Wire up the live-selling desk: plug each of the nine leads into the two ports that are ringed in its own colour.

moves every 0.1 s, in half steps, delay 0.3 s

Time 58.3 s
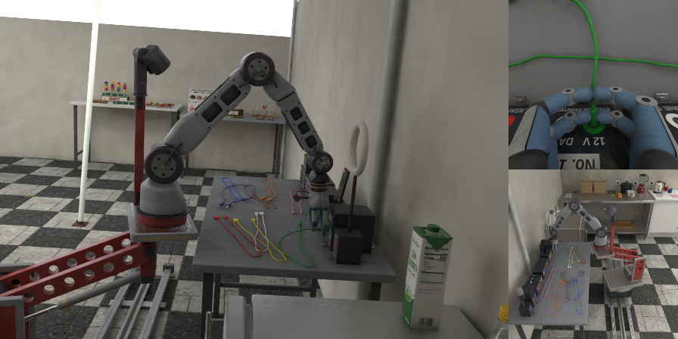C512 R567639674507600500498500600003t518489629i518508629m482512630r482488629e503504665

R486484500t500501500i500501500m500501500r500499500
R484474499500490500500i500499500m500499500r500501500
R486470500502478501500
R478472505501464503500i500499500
R471474515499454502500
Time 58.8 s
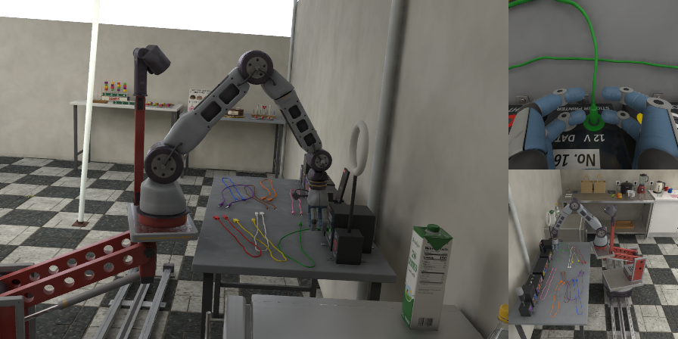C512 R565636674507600500496500600020t518482631i518519631m482519631r482481631e501501665

R471484534499444502500
R476494551499438502500
R481504566501436503500
R483506575501436503500
R483510577499436502500
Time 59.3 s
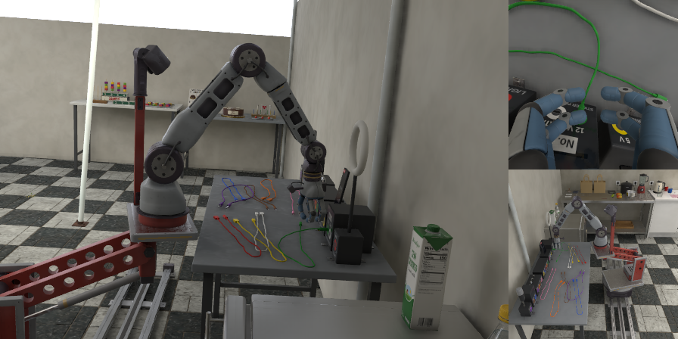C512 R559631680505600502456500590019t518482630i518518631m482518631r482482630e495497667

R485514578499434502500
R488520571499434502500
R491524561500436500500
R496528550500440500500
R503528540500446500500
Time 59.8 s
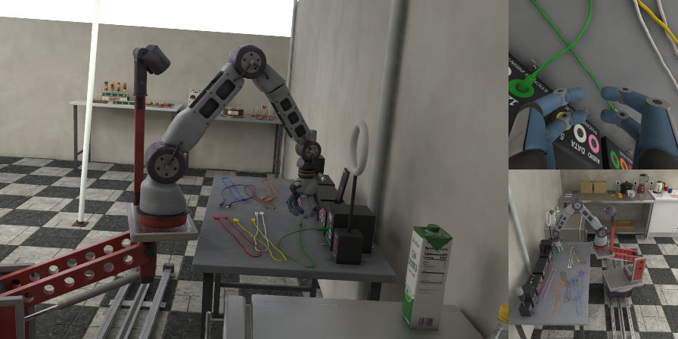C512 R555635700502600503412500547019t518482630i518518631m482518631r482482630e496500677

R508526529499458502500
R509520520500470500500
R508512510500484500500
hold
hold
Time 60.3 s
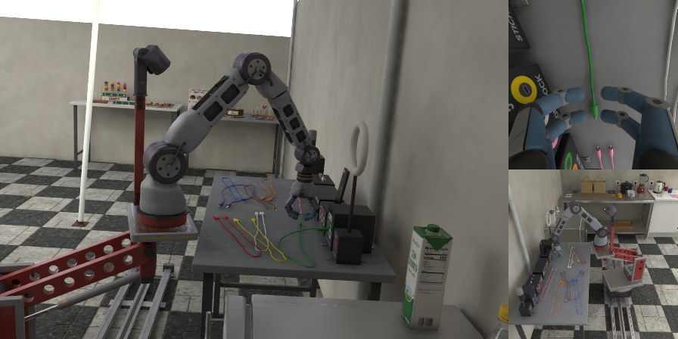C512 R555641708500600503401500512019t518482630i518518631m482518631r482482630e500505683

R500500500
hold
R500506507
R500516519
R501528524
R500536519
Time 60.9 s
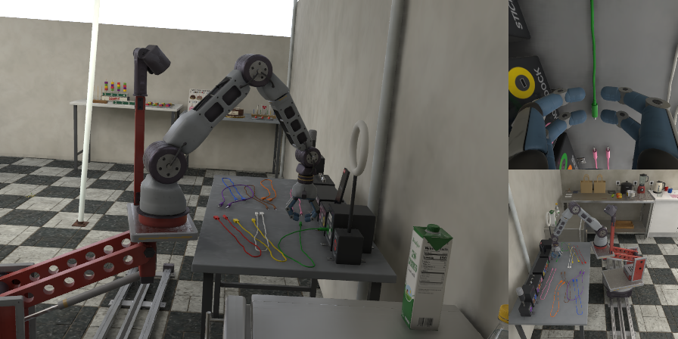C512 R556642709500600503401500510019t518482630i518518631m482518631r482482630e501506684

R499534509
R498528503
R500518500
hold
hold
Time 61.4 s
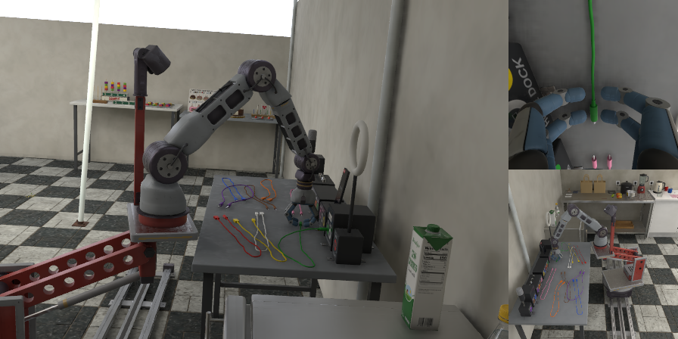C512 R555650713500600503401500510019t518482630i518518631m482518631r482482630e504510687

hold
Rt500503500i500496500m500497500r500503500
Rt500504500i500495500m500495500r500505500
Rt500504500i500495500m500495500
Rt500504500i500495500m500495500r500505500
Rt500503500i500495500m500495500r500505500
Rt500503500i500495500m500495500r500505500
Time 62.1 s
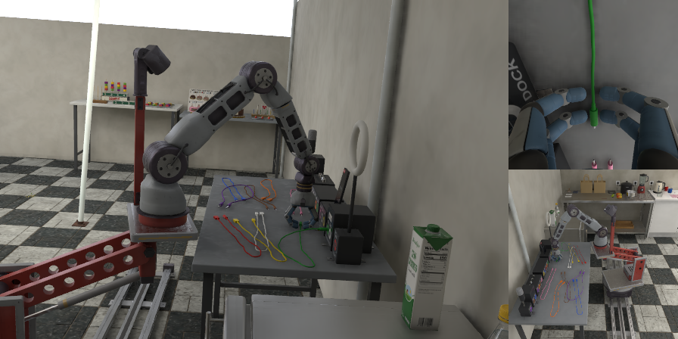C512 R556650713500600503401500510013t518485630i518514631m482515631r482485630e505511688

Rt500503500i500495500m500500499r500499500
Rt500504500i500495500m500500499r500499499
R500502500t500504500i500495500
Rt500504500i500494500
Rt500505499i500494499
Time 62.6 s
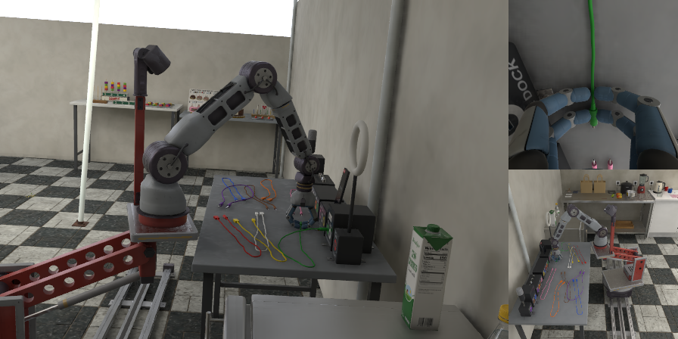C512 R556650713500600503401500510002t518490631i518508631m482512631r482488631e505511688

Rt500501499i500498498
Rt500511491i500482486m500484490r500516490
Rt500521482i500470471m500471477r500529477
Rt500527474i500464458m500465465r500536465
Rt501525476i500465460m500466466
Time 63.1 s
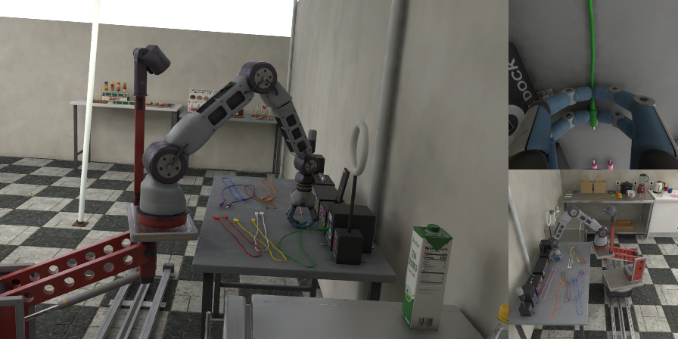C512 R556650713500600503401500510000t518492632i518506632m482512630r482487630e505511688

Rt501525477i500464461r500535467
Rt501525478i500464462
Rm500466467
hold
hold
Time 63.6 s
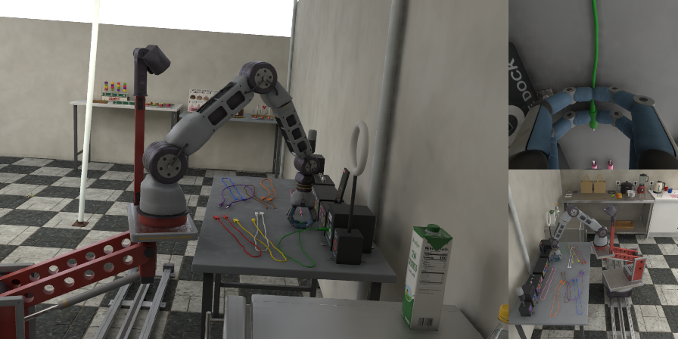C512 R556650713500600503401500510000t518494630i518505630m482510629r482489629e505511688

Rt499525477
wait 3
Rt501525478
hold
hold
Rt500525477
Ri500464460
Rt500524476
Rt500524476m500465467
Ri500463460r500535467
R497496501
R493490500m500465466
R490482501502504501500
R489474502502514501500
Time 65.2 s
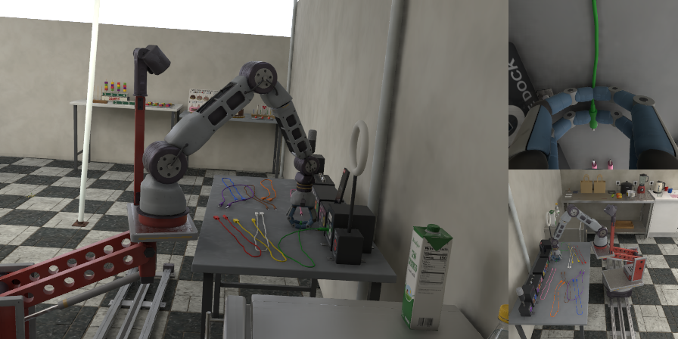C512 R556650713500600503401500510000t518495630i518506631m482510629r482489629e505511688

R491466506500526500500
R495460511498540499500
R500456519500550500500
R504454527500558500500
R501458539500564500500
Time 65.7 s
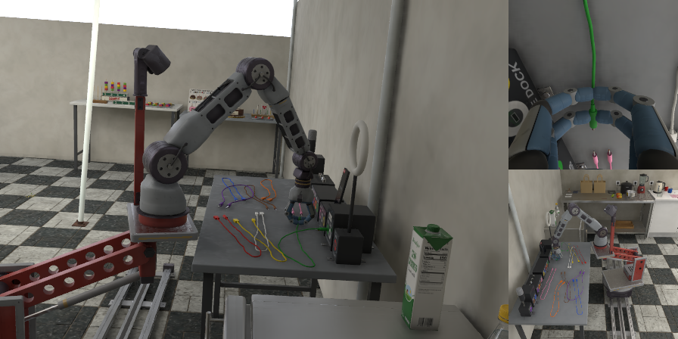C512 R553644713501600504402500522000t518495630i518506631m482510629r482489629e500506687

R491468551500566500500i500463459
R478480560500566500500t500525476
R475490565500564500500
R480502564500566500500r500536466
R492510559500566500500i500462458
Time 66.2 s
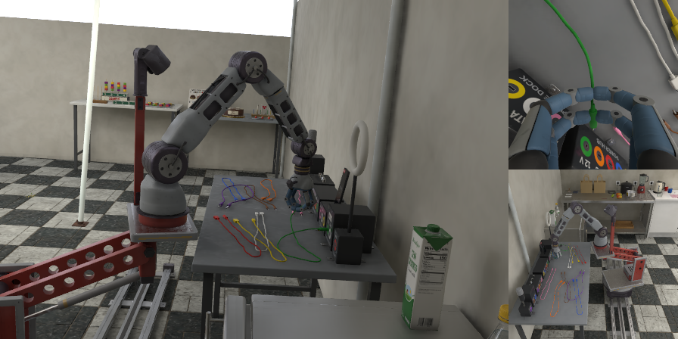C512 R552634723502600503427500568000t518495630i518506631m482510629r482489629e494503690

R508516550500564500500
R525518535500558500500m500464465
R534518522500550500500
R535514513500540500500
R529512507501526498500t500525475
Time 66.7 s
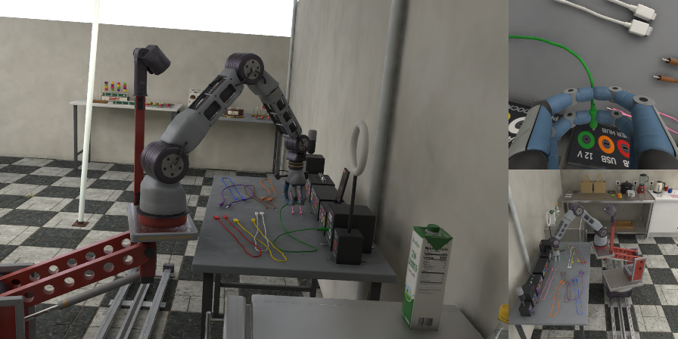C512 R550636737503600501474500597000t518495631i518506632m482510630r482489630e495507698

R524510504
R516504501
R507502500500500500500
hold
R500500500t500525476
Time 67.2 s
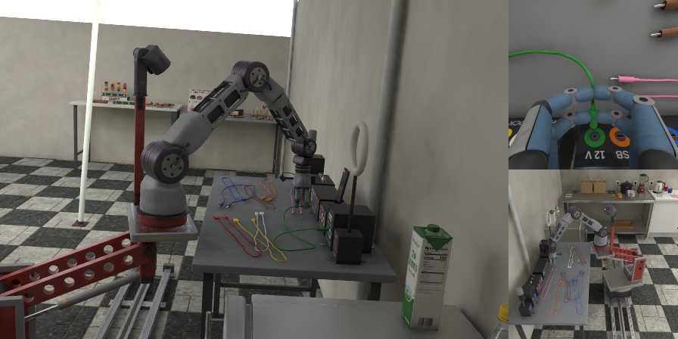C512 R558639740504600500498500600000t518495630i518506631m482510630r482489630e499512700

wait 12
R509504501501500503500
R515506503501500506500
R518504502
R516500501499500502500
R514500500
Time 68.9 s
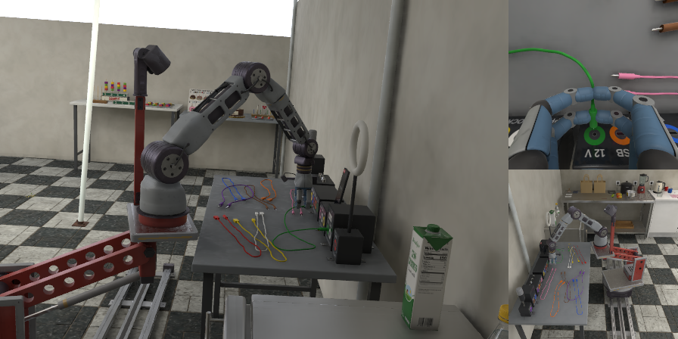C512 R559640740503600500498500600000t518495631i518506631m482510630r482489630e501513700

R513502499
R513498499
R514500500
R518500502
R521500501
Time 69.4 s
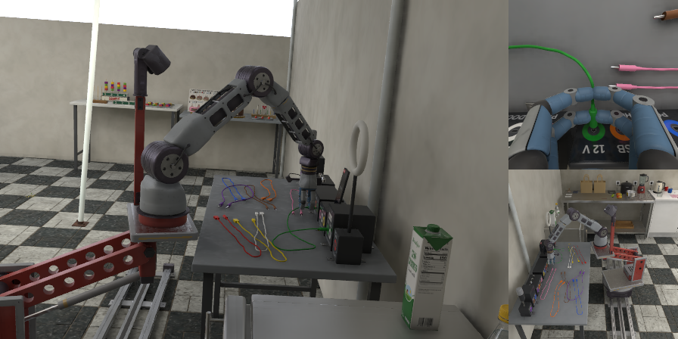C512 R563640740501600500498500600000t518495631i518506631m482510630r482489630e503516700

R523500501
R524500499
R522500500
hold
hold
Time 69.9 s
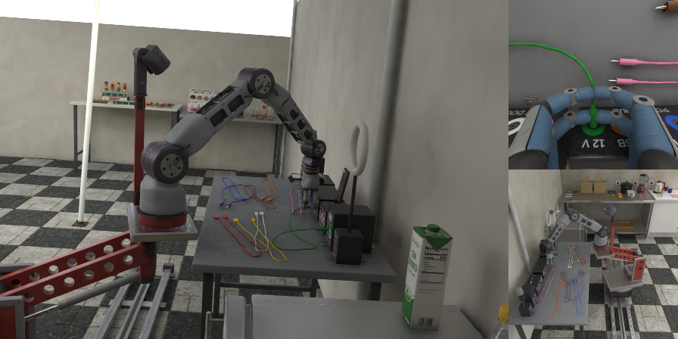C512 R565640740501600500498500600000t518495631i518506631m482510630r482489630e504517701

R509500501
R500500500
R500500500
R500500500
hold
hold
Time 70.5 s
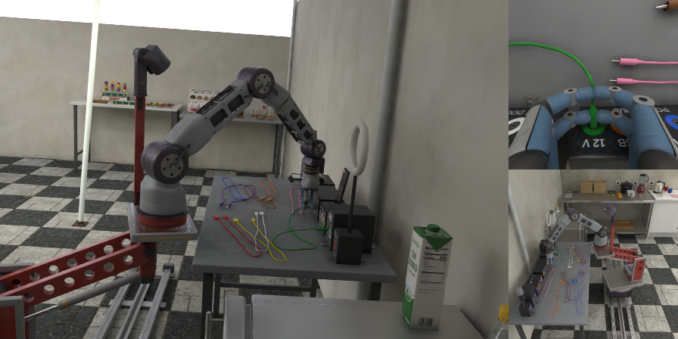C512 R565640740502600500498500600000t518495631i518506631m482510630r482489630e503516700

R501500498t500523478i500465463m500467468r500534469
R503500499t500511489i500479482m500479484r500521485
Rt500496498i500501496m500498498r500503498
R504502500t500490500i500510499m500506501r500495501
Rt500490500i500512499m500507500r500494500
R503502499i500512501m500507501r500494501
R493492500t500497501i500505501
R486480500500498500500t500501500m500501500r500499500
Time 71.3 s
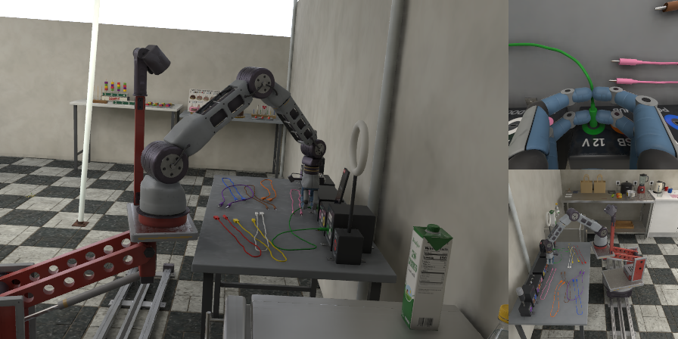C512 R565640740501600500498500600005t518488630i518509629m482512630r482487630e504517700

R481468500500490500500t500501500i500499500m500499500r500501500
R478464500500478500500
R466470497500462500500i500499500
R450478496499448502500
R433488493501438503500
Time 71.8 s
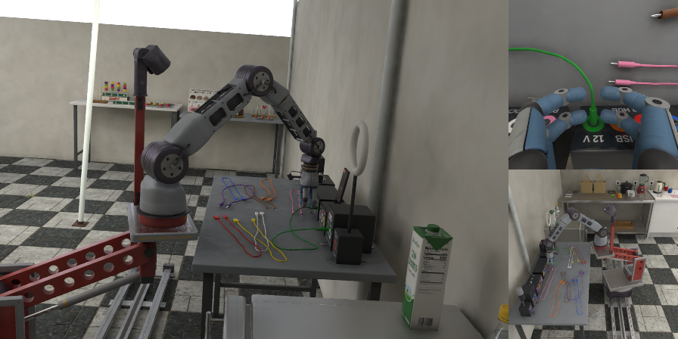C512 R563635740501600500494500600017t518484631i518517630m482517630r482483630e500512699

R424496492501432503500
R417502489500428500500
R412506488500428500500
R408508488499428502500
R408512488499428502500
